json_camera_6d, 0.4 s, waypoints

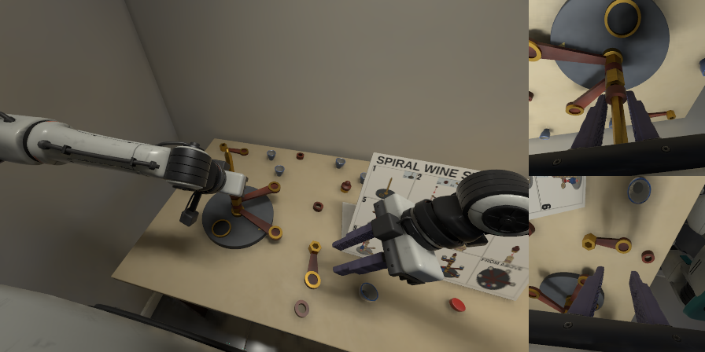R 164 175 405, -42 56 71, -22 70 -68, 43. L -88 39 555, 13 20 97, -97 -18 17, 33. Base. Head 14 46. Camera 562, 0 -70 -72
{"right": {"position": [0.164, 0.175, 0.405], "rotation": [0.879, 0.443, 0.174, -0.217, 0.700, -0.681], "gripper": 0.043}, "left": {"position": [-0.088, 0.039, 0.555], "rotation": [-0.208, 0.963, -0.170, -0.969, -0.179, 0.168], "gripper": 0.033}, "base": [0.000, 0.000, 0.000], "head": [0.249, 0.800]}

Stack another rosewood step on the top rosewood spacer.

{"right": {"position": [0.164, 0.175, 0.405], "rotation": [0.879, 0.443, 0.175, -0.217, 0.699, -0.681], "gripper": 0.043}, "left": {"position": [-0.088, 0.048, 0.563], "rotation": [-0.206, 0.964, -0.169, -0.970, -0.179, 0.167], "gripper": 0.047}, "base": [0.000, 0.000, 0.000], "head": [0.249, 0.800]}
